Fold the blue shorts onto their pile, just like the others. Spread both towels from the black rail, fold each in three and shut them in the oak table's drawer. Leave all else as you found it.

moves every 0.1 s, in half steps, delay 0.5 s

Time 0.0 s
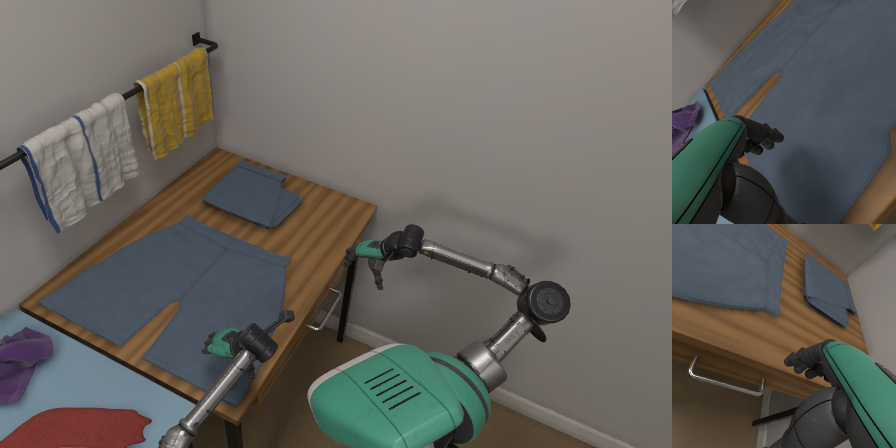C542 R541748468499600500425500566096t515488623i521606624m504606625r487607622l472604602e637709419 L463759406500600499574499433096t515512623i521394624m504394625r487393622l472396602e439731317

hold
R498498498500500502500
R492496494496502506500
R481492489489504515500
R469486482483508527500
R455478474476510537500e506516504
R444466467466512546500e506518506
R438452461457516554500e507524510
R434434458445518563500e507532512
R434414458436518570500e505536514
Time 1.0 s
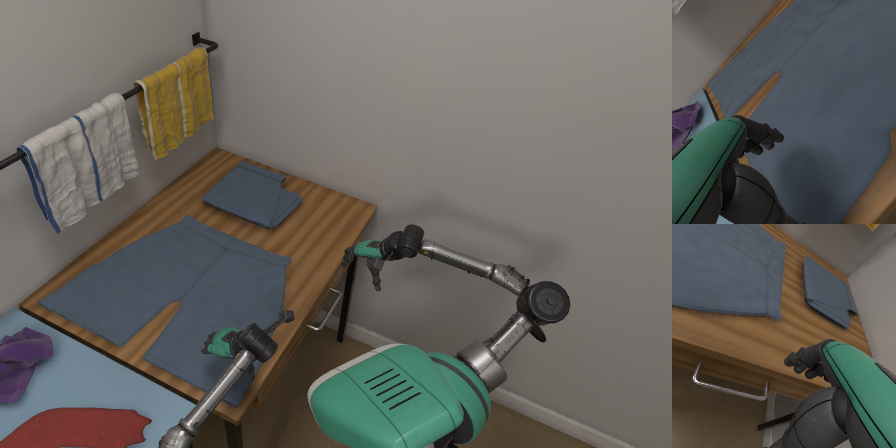C542 R539747467494600496426498567096t515488623i521606624m504606625r487607622l472604602e637710419 L463759406500600499574499433096t515512623i521394624m504394625r487393622l472396602e439731317

R438394459424518574500
R448376467412516577500
R463364478398512580500
R480356493388508580500
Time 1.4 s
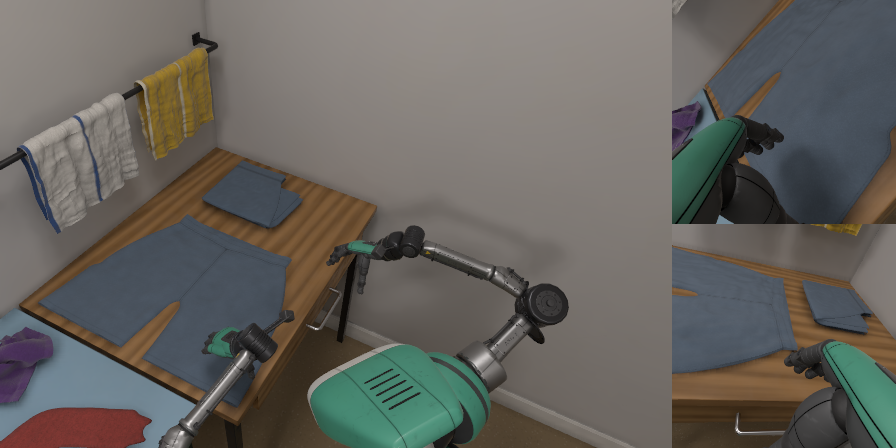C542 R526739459461589475434492575096t515488623i521606624m504606625r487607622l472604602e639714421 L463759406500600499574499433096t515512623i521394624m504394625r487393622l472396602e439731317

R497358512378500577500
R512370531368492575500
R519392549362486572500
R519422561357480568500
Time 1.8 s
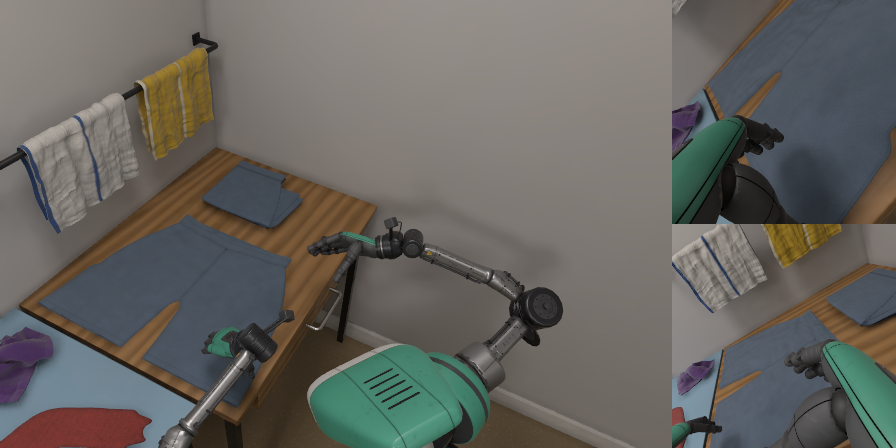C542 R511715449422533447445506584096t515488623i521606624m504606625r487607622l472604602e639722424 L463759406500600499574499433096t515512623i521394624m504394625r487393622l472396602e439731317

R514454567353474564500
R502488564353470558500
R487522555355470552500
R474548539356472548500e454506535
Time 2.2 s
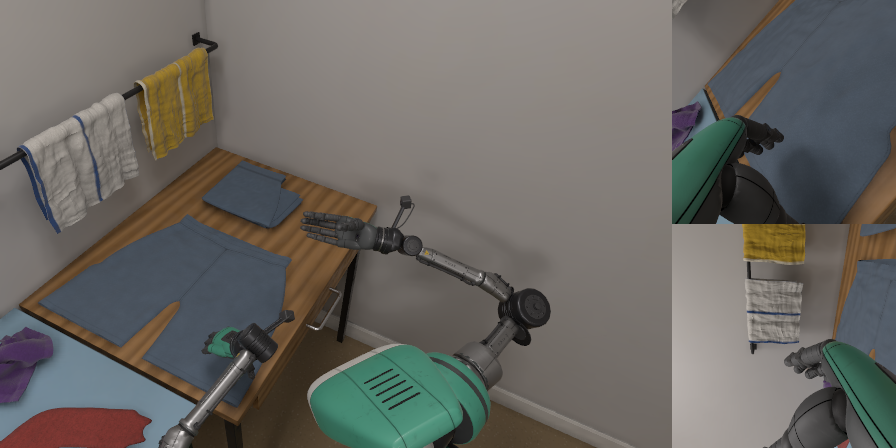C542 R510681451430441460431541560096t515488623i521606624m504606625r487607622l472604602e636731431 L463759406500600499574499433096t515512623i521394624m504394625r487393622l472396602e439731317

R465568522358476542500e452498533
R462580502362482536500e452490531
R465586486369492527500e449486527
R475580475379504517500e451476523 L500498500
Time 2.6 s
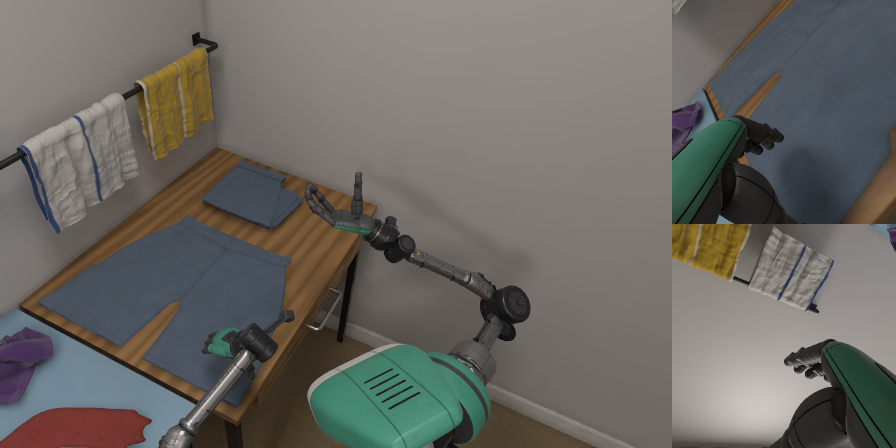C542 R514669467465414538407535495096t515488623i521606624m504606625r487607622l472604602e629737439 L463759406500600499574499433096t515512623i521394624m504394625r487393622l472396602e439731317

R490568470390512510500e455466516
R509550473404520505500e463468512
R523536487416528499500e464470508 Le500502502
R536514500428530494500e470468504
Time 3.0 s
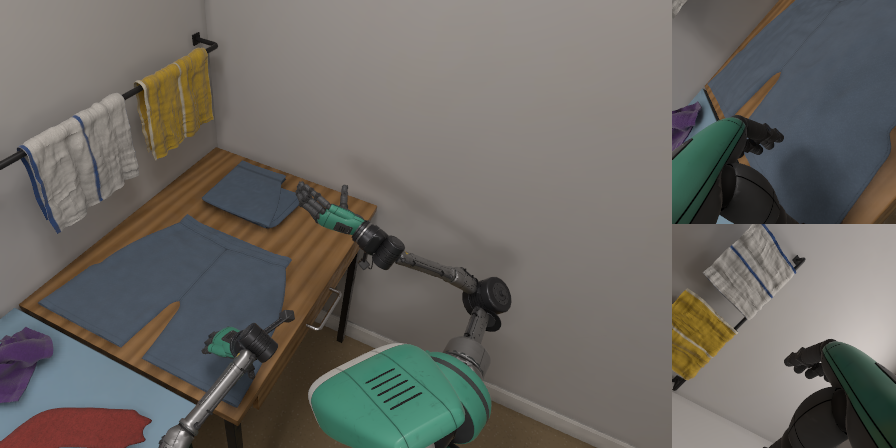C542 R507684475469481593408481465096t515488623i521606624m504606625r487607622l472604602e618737445 L463759406500600499574499433096t515512623i521394624m504394625r487393622l472396602e439731317

R546500505437530491500e478470501
R550488503445526491500e482470499
R548484497454522493500
R544484492460518492500
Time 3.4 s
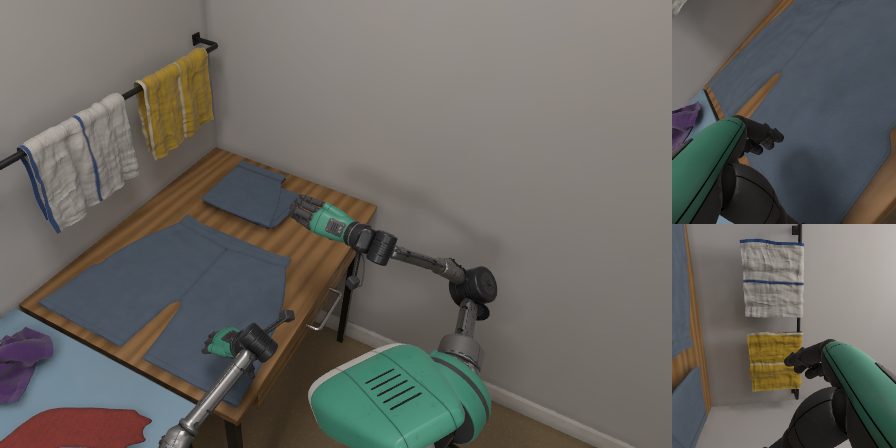C542 R504702469473553580410457499096t515488623i521606624m504606625r487607622l472604602e609732449 L463759405500600499574499433096t515512623i521394624m504394625r487393622l472396602e439731317

R538486490468514492500
R530486490476510493500
R524488491482506495500e496484496
R516492493488504497500
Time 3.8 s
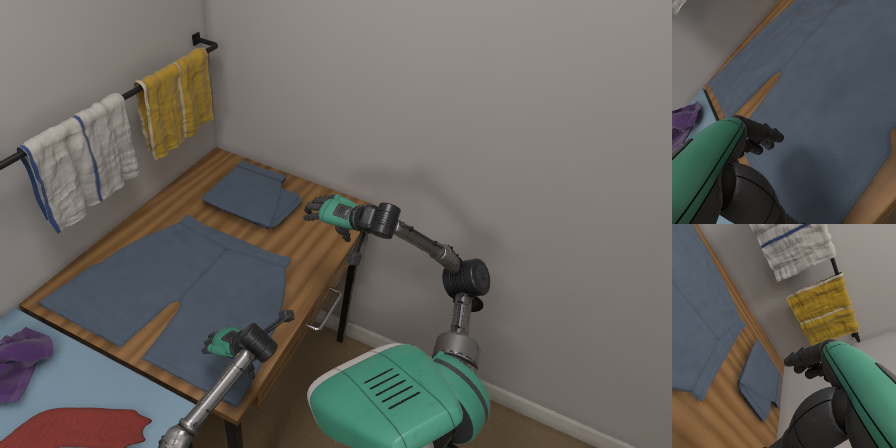C542 R513705469491587549411470536096t515488623i521606624m504606625r487607622l472604602e604725449 L463759406500600499574499433096t515512623i521394624m504394625r487393622l472396602e439731317

R508496496494502498500
R502498498
hold
hold
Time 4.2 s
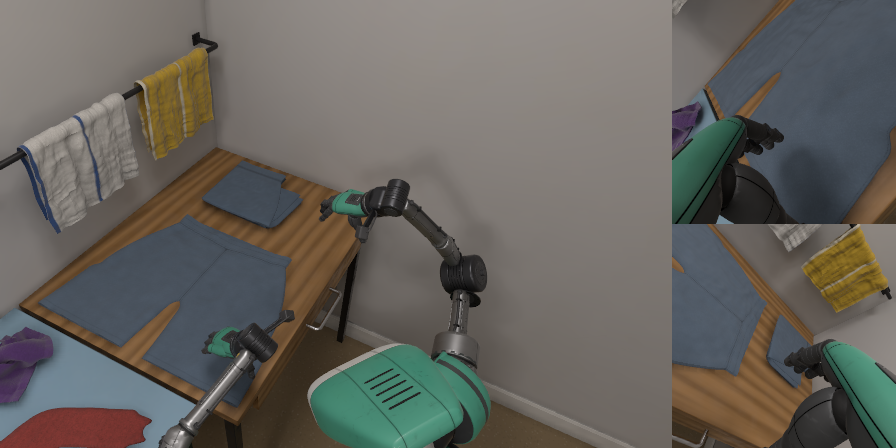C542 R522702467500597525415486551096t515488623i521606624m504606625r487607622l472604602e601721449 L463759406500600499574499433096t515512623i521394624m504394625r487393622l472396602e439731317

L499468478508506504500
L500438458519512509500
L499424446523514511500
L497424446523512509500
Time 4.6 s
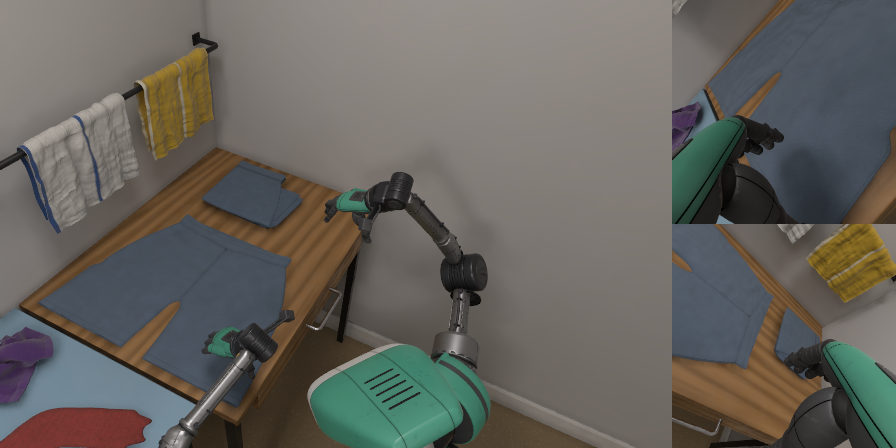C542 R524701465502598520416491553096t515488623i521606624m504606625r487607622l472604602e601720449 L463759406500600499574499433096t515512623i521394624m504394625r487393622l472396602e439731317

L497424450523512509500
L497426452521514511500e500492428
L497428450521514511500e506490428
L497426448521514509500
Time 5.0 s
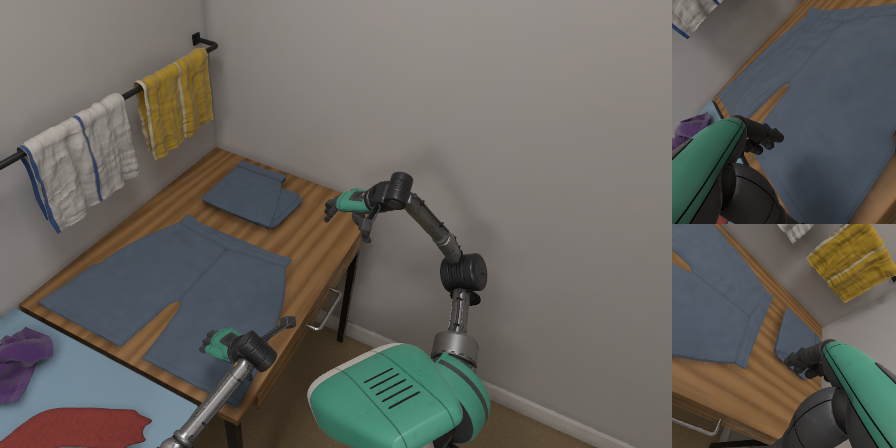C542 R524701465502598520416491553096t515488623i521606624m504606625r487607622l472604602e600720449 L463750400496600508570509429096t515512623i521394624m504394625r487393622l472396602e438730311

L497426448521514509500
L497426450523512509500
L497428450523512509500
L497428450521514509500
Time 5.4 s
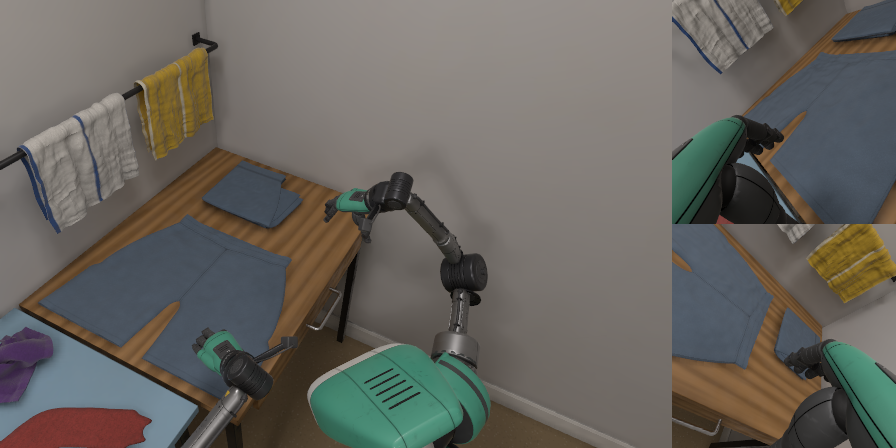C542 R524701465502598520416491553096t515488623i521606624m504606625r487607622l472604602e601720449 L462734390490596525562526426096t515512623i521394624m504394625r487393622l472396602e437728296

L497428450521514509500
L497428450523514509500e529506436
L495428450523514511500e531506436
L495428450523512511500
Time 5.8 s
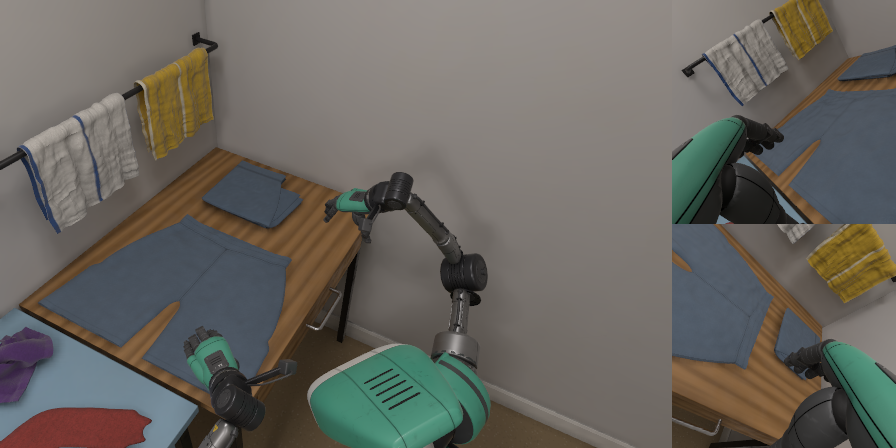C542 R524701465502598520416491553096t515488623i521606624m504606625r487607622l472604602e601720449 L461718380487590542552542426096t515512623i521394624m504394625r487393622l472396602e439728281

L495428450523512509500
L495430450521514509500
L495428452523514509500
L497434454521512509500
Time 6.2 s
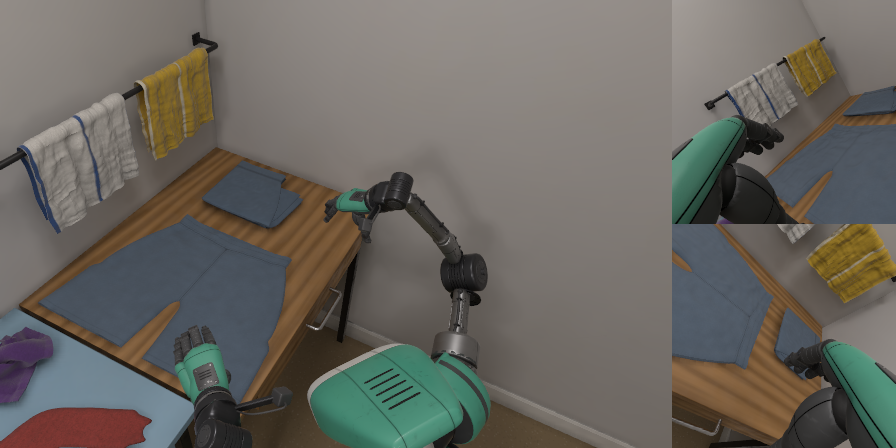C542 R524701465502598520416491553096t515488623i521606624m504606625r487607622l472604602e601720449 L460702370486581557541557429096t515512623i521394624m504394625r487393622l472396602e444730267

L498458472512508505500
L499484490
hold
hold
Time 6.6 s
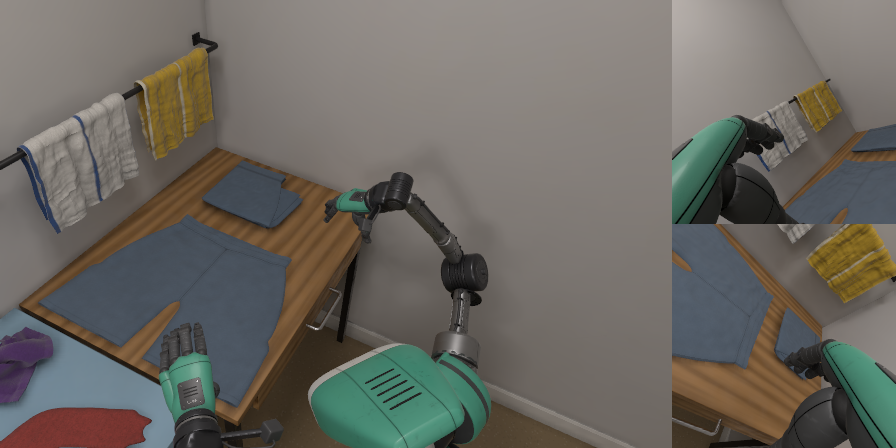C542 R524701465502598520416491553096t515488623i521606624m504606625r487607622l472604602e601719449 L459686360487570571529571436096t515512623i521394624m504394625r487393622l472396602e450732256

hold
B503496502
B508489506
B514481511
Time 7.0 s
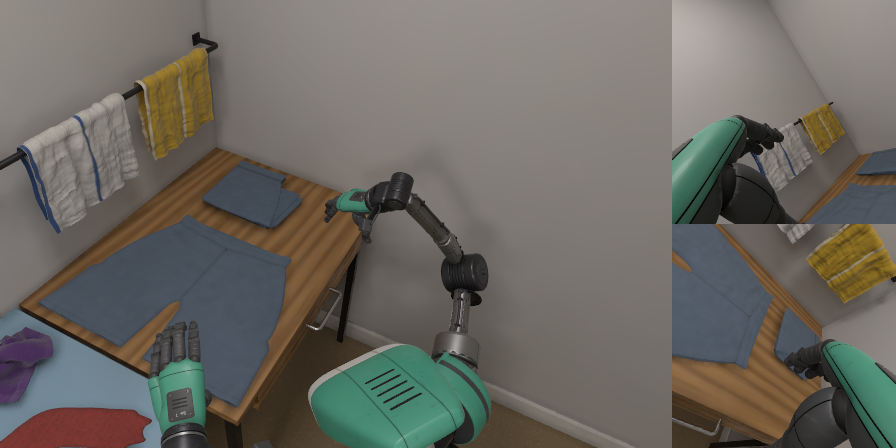C542 R524701465502598520416491553096t515488623i521606624m504606625r487607622l472604602e601719449 L459679355488563576524577440096t515512623i521394624m504394625r487393622l472396602e453733252

B520473515
B526466519
B531461523
L500500504 B534457526
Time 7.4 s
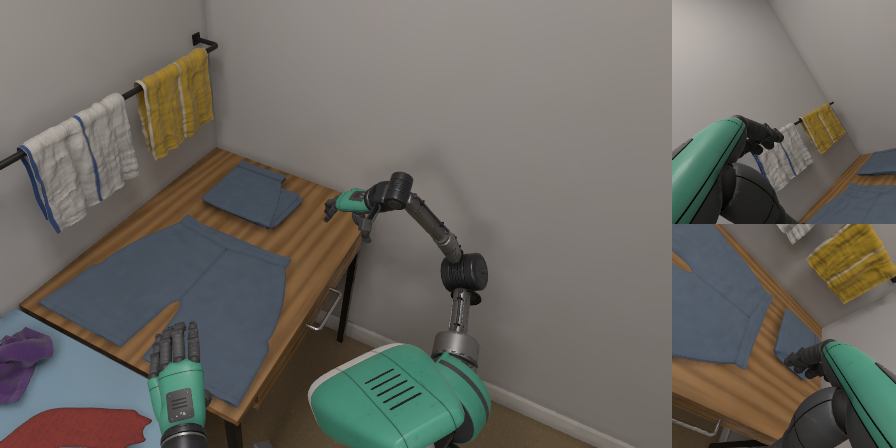C542 R523701465501598520415490552096t515488623i521606624m504606625r487607622l472604602e601719449 L459679355488563577524577441096t515512623i521394624m504394625r487393622l472396602e453733253

B537453527
B539450529
B540448530
B541448531
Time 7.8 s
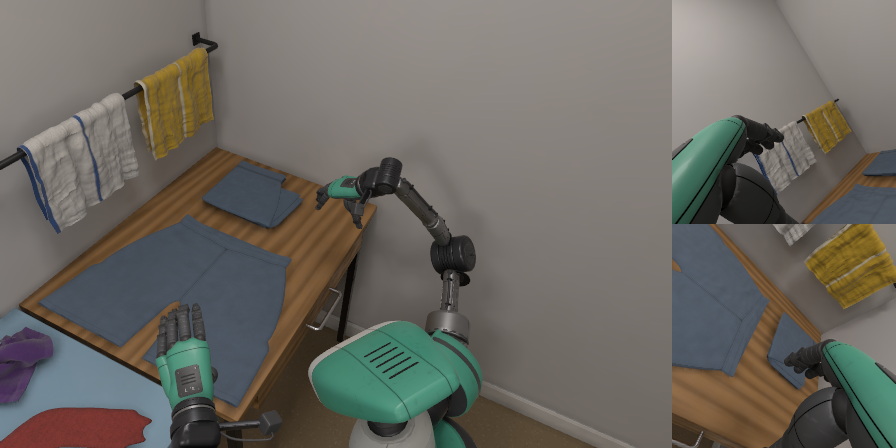C542 R518701479500598520413491548096t515488623i521606624m504606625r487607622l472604602e596719464 L459679366484563576527577442096t515512623i521394624m504394625r487393622l472396602e458733261

B540449530
B539451529
B536454526
B532458524
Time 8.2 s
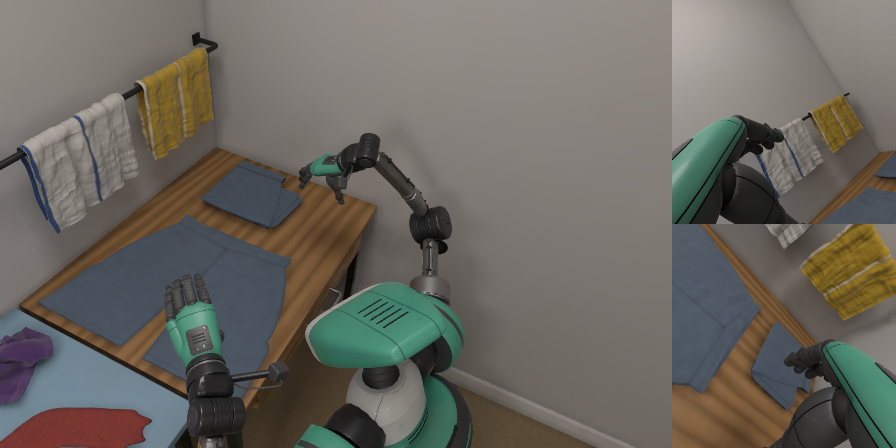C542 R506701501499598520409491541096t515488623i521606624m504606625r487607622l472604602e586719492 L457679383478563574532577444096t515512623i521394624m504394625r487393622l472396602e464733278

B528463521
R502496496500500500500 B523469518
B518477514
B512484509
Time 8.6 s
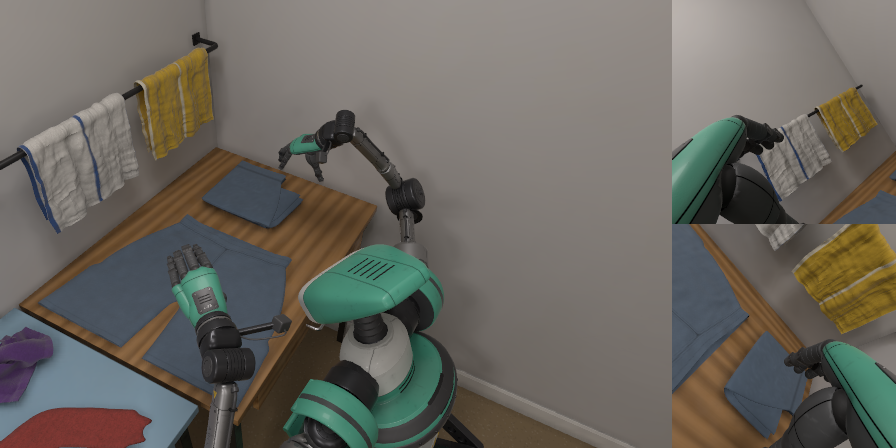C542 R491701523497598519406491533096t515488623i521606624m504606625r487607622l472604602e572719521 L453679401471563572537576447096t515512623i521394624m504394625r487393622l472396602e470733297

B506492504
hold
hold
hold
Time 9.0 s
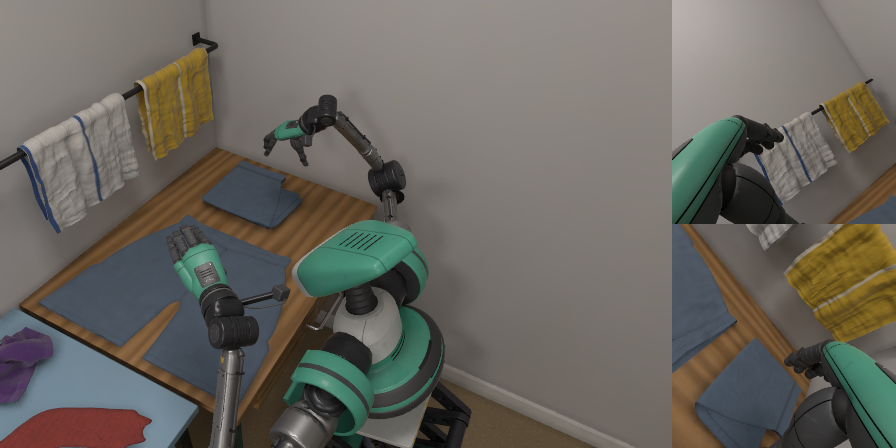C542 R481702538496598519404491527096t515488623i521606624m504606625r487607622l472604602e560719541 L450679414467564570540576449096t515512623i521394624m504394625r487393622l472396602e473733311

hold
hold
hold
hold
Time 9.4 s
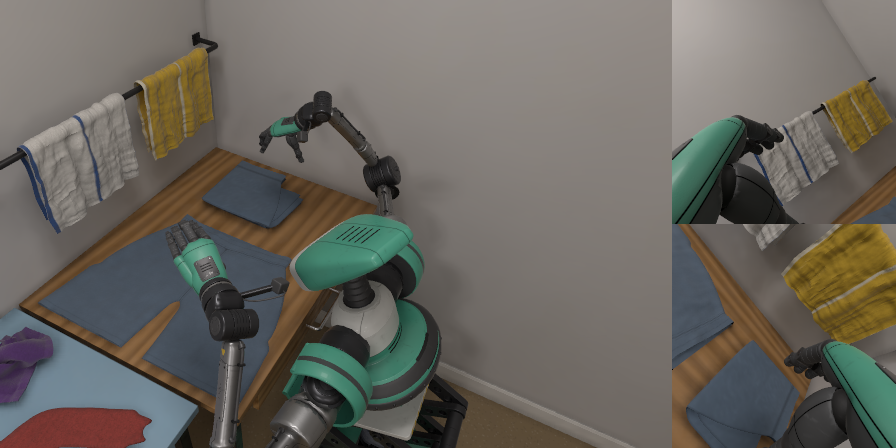C542 R479701540496598519404491526096t515488623i521606624m504606625r487607622l472604602e557719547 L449679416466563569541576450096t515512623i521394624m504394625r487393622l472396602e474733315

R496502496 L496504498500498498500m500501500r500501500
R473516483498502500500t500506501i500494501m500494500r500494500l500496502 L468524496494492492500t500494501i500506501m500506500r500506500l500504502
R446534471t500511501i500489501m500488500r500488500l500491504 L437546491489484487500t500489501i500511501m500512500r500512500l500509504
R432542464496502498500t500511501i500488501m500488500r500488500 L421558488487480483500t500488501i500512501m500512500r500512500l500507504
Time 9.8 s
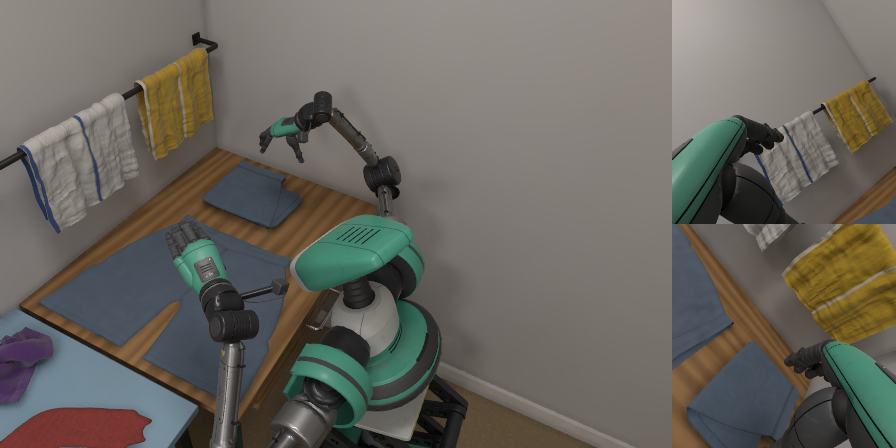C542 R479701540496598519404491526096t515488623i521606624m504606625r487607622l472604602e557719546 L449679416466564569541576450096t515512623i521394624m504394625r487393622l472396602e474733315

R432542464496504498500t500512500i500488500m500488500r500488500l500496502 L419560486487478483500t500487500i500512500m500512500r500512500l500504502
R434540464496504500500t500506500i500498500m500498500r500494500l501495503 L423558488487478483500t500497500i500501500m500501500r500506500l501506503
R436540463496504500500t500510500i500496500m500498500r500495500l501493503 L425556488487478483500t500490500i500504500m500503500r500506500l501508503
R434540464494502500500t500502500i500499500m500498500r500498500l500492502e459502490 L423558488485478483500t500497500i500501500m500503500r500502500l500508502
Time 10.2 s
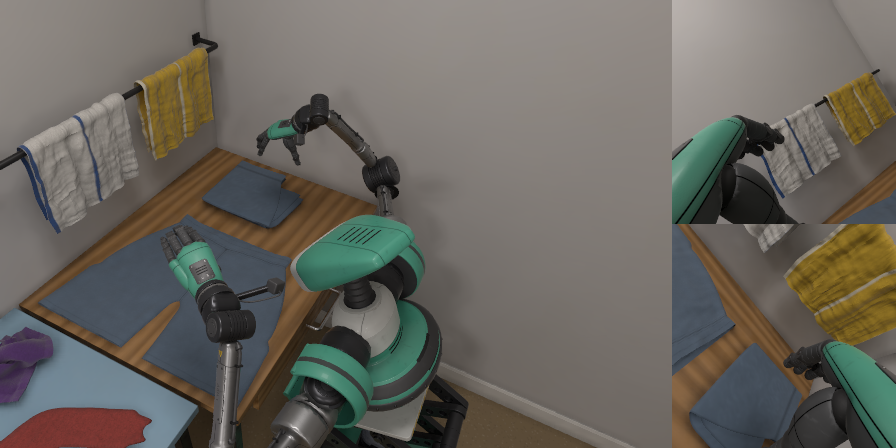C542 R475703537496598518404491526095t515492624i521601625m504602625r488603622l472601604e556719546 L445682415466567566545573449095t515508624i521399625m504398625r488398622l472399604e474733315

R432542464496502500500t500503500i500496500m500495500r500496500l500495501e457502488 L421560488485478483500t500496500i500504500m500505500r500504500
R434542464496504500500i500496500m500495500e455504486 L421558490487478483500i500504500m500505500r500502500
R436540463496504500500t500505500i500499500m500499500e453502483 L421556488487478483500i500499500m500501500
R436542463496502500500t501518499i500492500m500496500e451504481 L421558488487478483500t500486499i500506500m500503500
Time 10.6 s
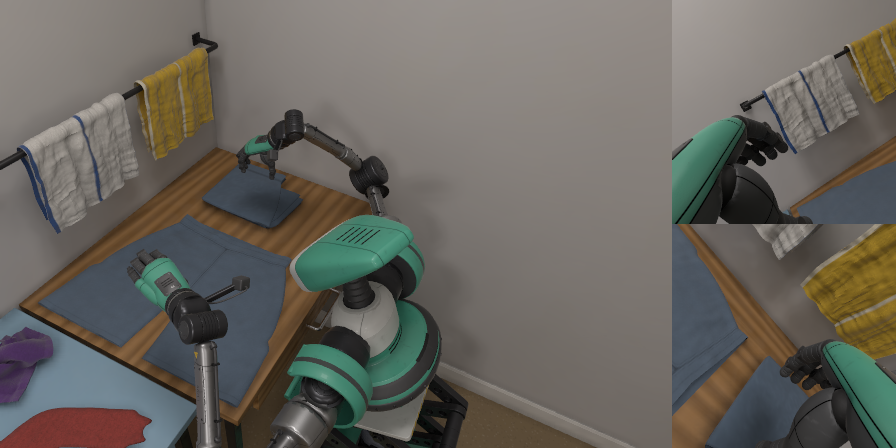C542 R460713529497599515404493529071t515505624i521590626m504591625r488589622l472593608e546720545 L427696412466577554562561452072t515496624i521409626m504409625r488411622l472407608e474734315

R434542464496502500500t500503500i500499500m500499500e451504479 L421558490487478483500t500499500i500501500m500501500
R434542464496504500500t499494500m500498500 L421558490485480483500t500494500i500504500m500503500
R434540464496504500500t499490500 L421560488485480485500t500507500i500499500m500501500
R434540464496502500500 L421558488487478485500t500505500m500499500
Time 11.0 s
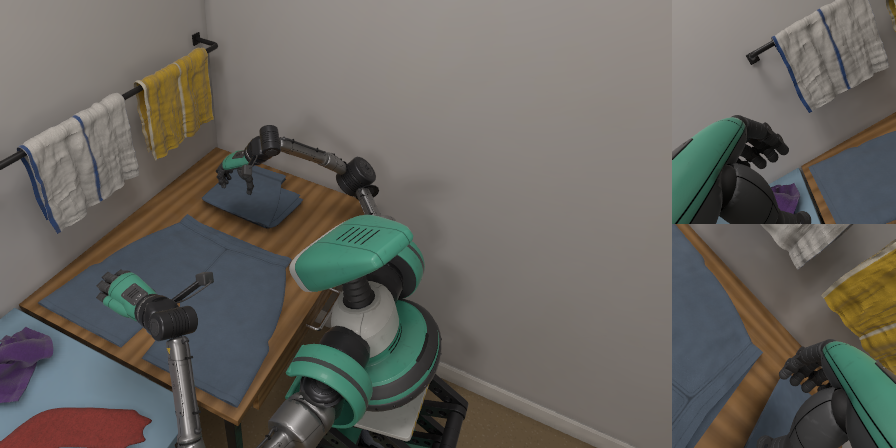C542 R446722521498599511405495531062t515509624i521585626m504586625r488585622l472587609e536720543 L410709409470586540577547457062t515491625i521414626m504414625r488415622l472413609e469735319

R434542464496502502500 L423558488487478483500m500499500e470500536
R436540463496504502500 L421558488487478483500
R434542464496504500500 L421556488485478485500
R434540464496502500500 L421558488485478485500
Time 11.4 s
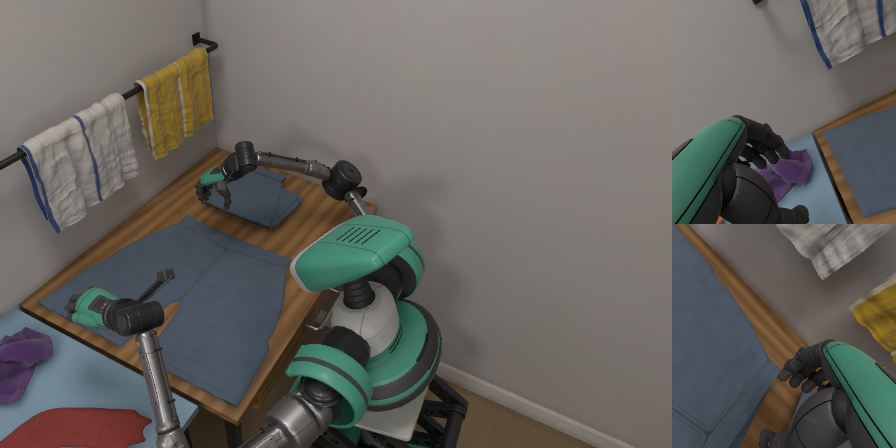C542 R431731513499600508406497533057t515512624i521584626m504585625r488585622l472587609e526721538 L393722406477594527588532466054t515485624i521417626m504416625r488415622l472413609e461737325

R434542464496502500500 L419558488487480485500
R434540464496502500500 L419558488487480485500
R440538465496504502500e459506448 L427554490487480485500
R463524478 L456534494492486492500
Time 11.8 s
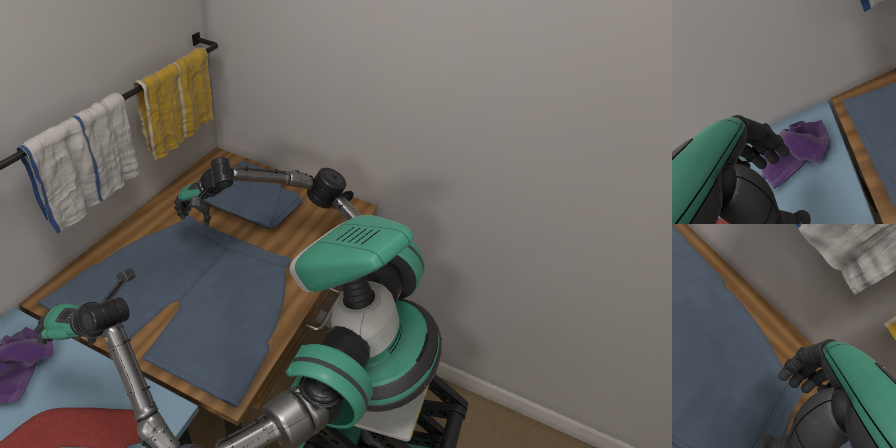C542 R417740504500600504406498535060t515509624i521584626m504584625r488585622l472587609e514724531 L377735403486598514596517479060t515490624i521416626m504416625r488415622l472413609e454737333

R490504493498500502500
L500494498500500502500
L502494500
hold
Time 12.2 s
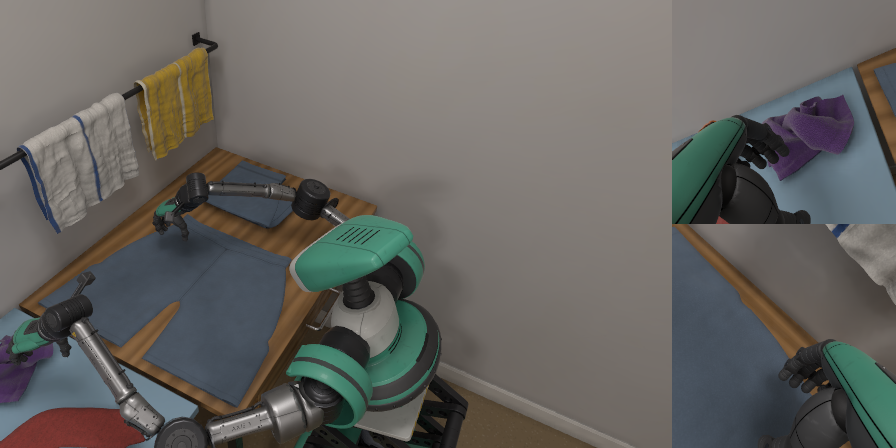C542 R402749496501600501407501537060t515509624i521584626m504584625r488585622l472587609e503726520 L360748400498600503600502493060t515490624i521416626m504416625r488415622l472413609e447737347

hold
hold
hold
R500498500 L500496500
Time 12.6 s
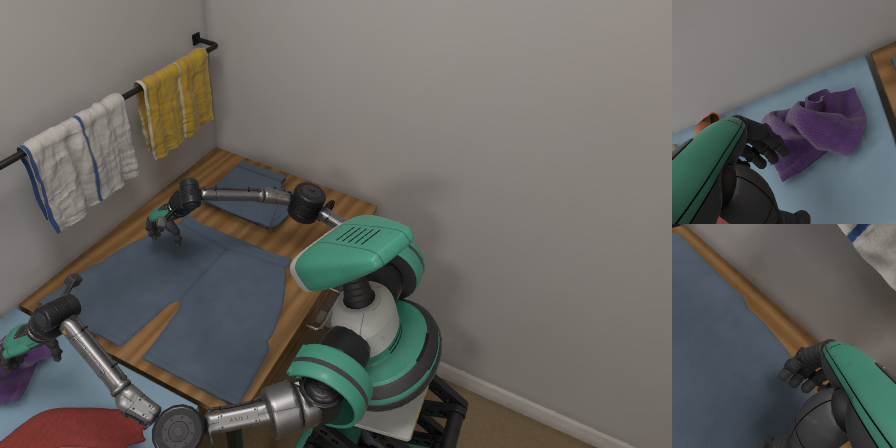C542 R400751494500600500407500537060t515509624i521584626m504584625r488585622l472587609e500727515 L356751399500600500600500497060t515490624i521416626m504416625r488415622l472413609e445737353

hold
hold
hold
hold
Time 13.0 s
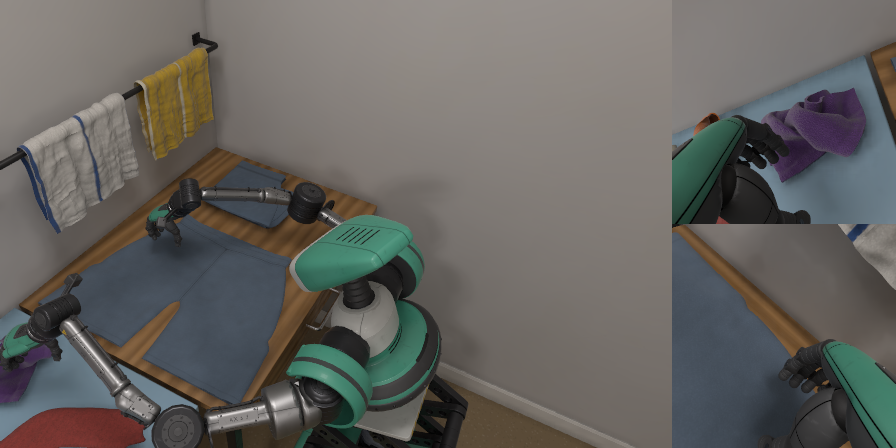C542 R399751494500600500407500537060t515509624i521584626m504584625r488585622l472587609e500727516 L356751399500600500600500496060t515490624i521416626m504416625r488415622l472413609e445737353

B501500495
B505500481
B510501463
B515501449
B516500443
B515500446
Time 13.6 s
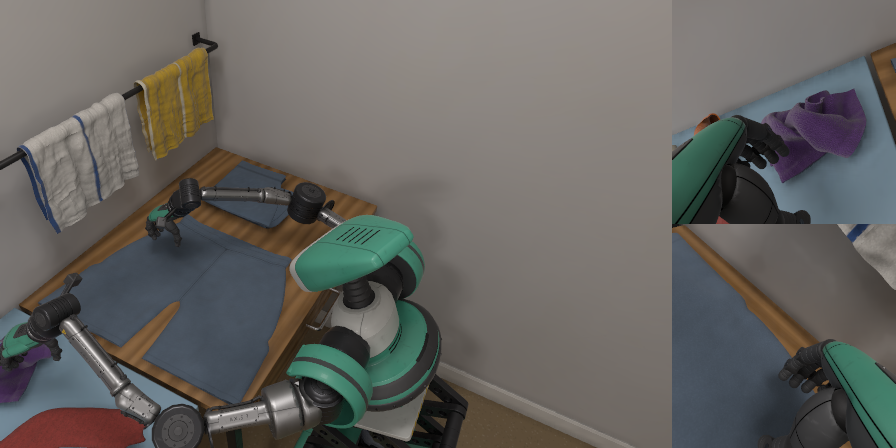C542 R399751494500600500407500537060t515509624i521584626m504584625r488585622l472587609e500727515 L356751399500600500600500496060t515490624i521416626m504416625r488415622l472413609e444736353

B512500457
B507501475
hold
hold
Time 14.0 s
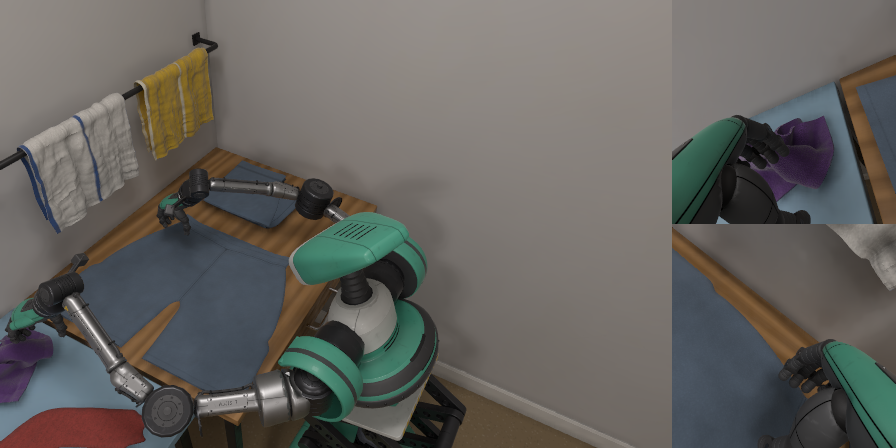C542 R404751511500600500411500546060t515509624i521584626m504584625r488585622l472587609e507727522 L352751420500600501599500487060t515490624i521416626m504416625r488415622l472413609e435736366

hold
hold
hold
hold
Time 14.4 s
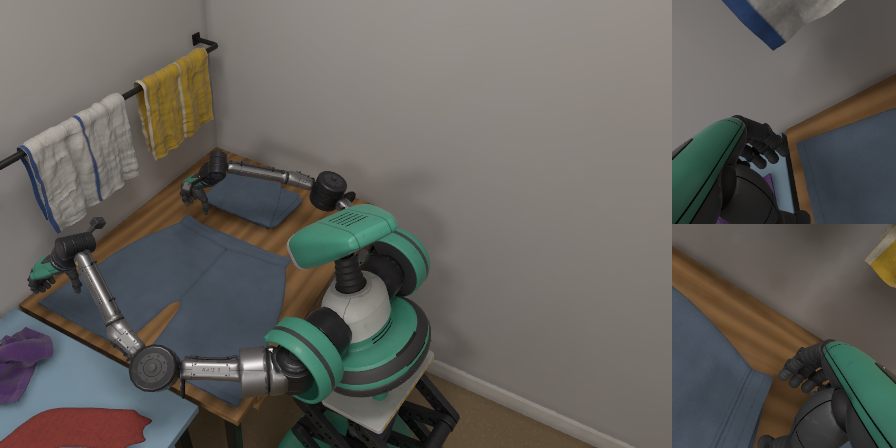C542 R413751533500600499418500557060t515509624i521584626m504584625r488585622l472587609e516727531 L350751450500600500597500474060t515490624i521416626m504416625r488415622l472413609e425736385

hold
hold
hold
hold
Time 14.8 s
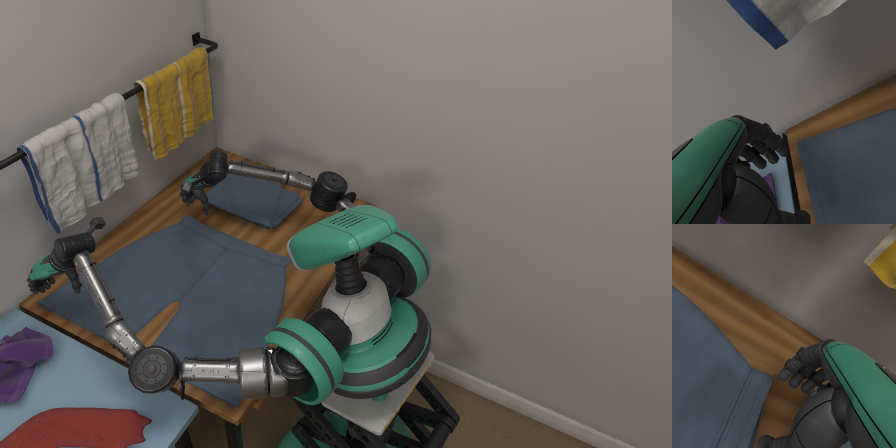C542 R413751532500600500418500557060t515509624i521584626m504584625r488585622l472587609e516727530 L350751449500600500597500474060t515490624i521416626m504416625r488415622l472413609e426736384

R492520502 L488520509
R484542503502500502500 L477542515500500502500
R480554503 L471554520
R480550503502500502500 L471550520500500502500
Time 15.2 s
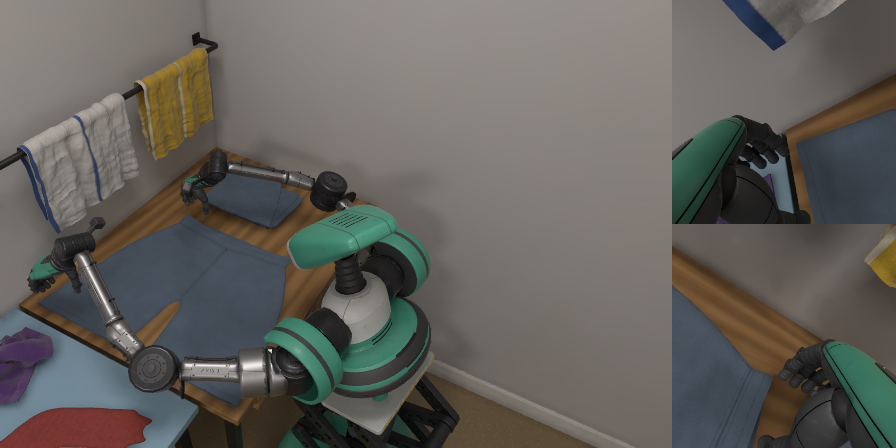C542 R413751532500600500418500557060t515509624i521584626m504584625r488585622l472587609e516727531 L350751449500600500597500474060t515490624i521416626m504416625r488415622l472413609e426736385

R482548503502502502500 L473548518
R484546503502502502500 L477544517
R490530503 L485528511500500502500
hold
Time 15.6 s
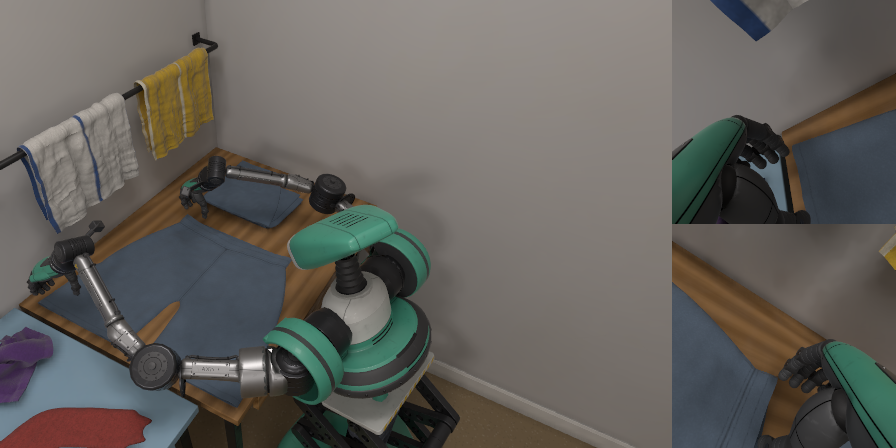C542 R411757533499600500418499557060t515509624i521584626m504584625r488585622l472587609e515729530 L346757451500600500597500474060t515490624i521416626m504416625r488415622l472413609e425738386

hold
hold
hold
hold
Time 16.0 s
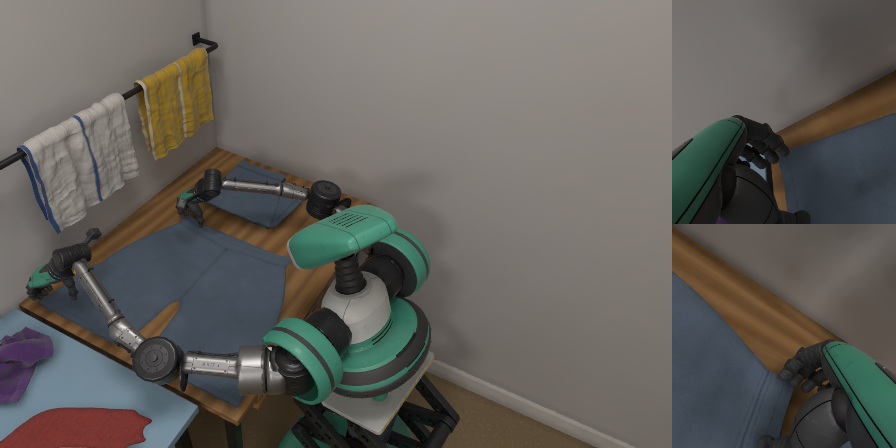C542 R407767534498600501418498558060t515509624i521584626m504584625r488585622l472587609e513734529 L341767455499600500597501474060t515490624i521416626m504416625r488415622l472413609e425741392

R500500500 L500502500
R500502498 L502502500
R500506498 L502504498
R500506500 L500506498
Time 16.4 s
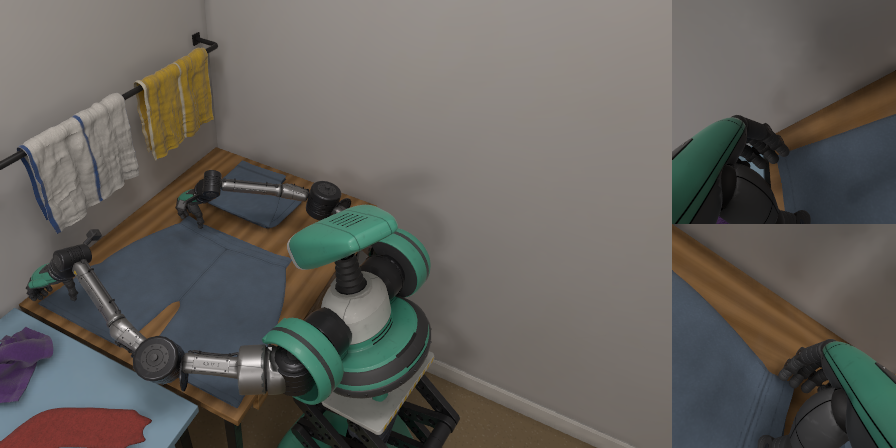C542 R407767534498600501418498558060t515509624i521584626m504584625r488585622l472587609e513735529 L340767455498600500597502474060t515490624i521416626m504416625r488415622l472413609e425741393

R500506500 L500506500
R502506500 L500506500
R502506500 L500506500
R500504500 L500506500
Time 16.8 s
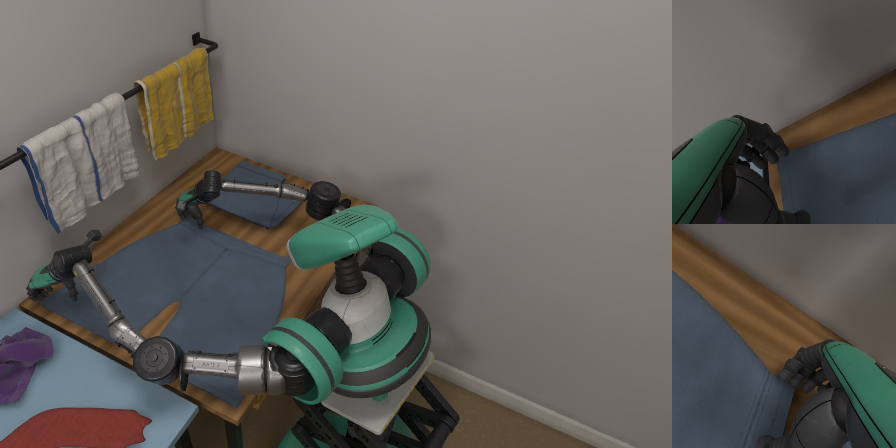C542 R406768534498600501418498558060t515509624i521584626m504584625r488585622l472587609e513735529 L340768456498600500597502474060t515490624i521416626m504416625r488415622l472413609e425742393

R500504500 L502506500
R502506500 L502506500
R502506500 L500504500
R500506500 L500504500
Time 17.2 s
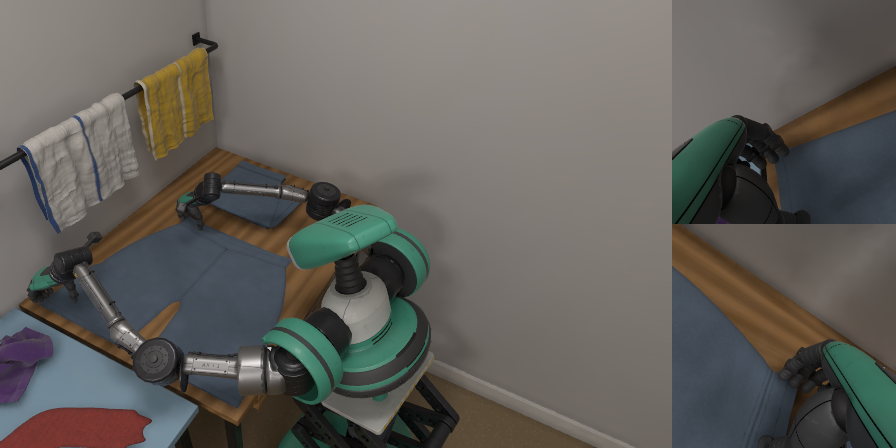C542 R406770534498600501418498558060t515509624i521584626m504584625r488585622l472587609e513736529 L340770455498600500597502474060t515490624i521416626m504416625r488415622l472413609e425742392

R500506500 L500506500
R500506498 L500506498
R500506500 L502506500
R502506500 L502504500
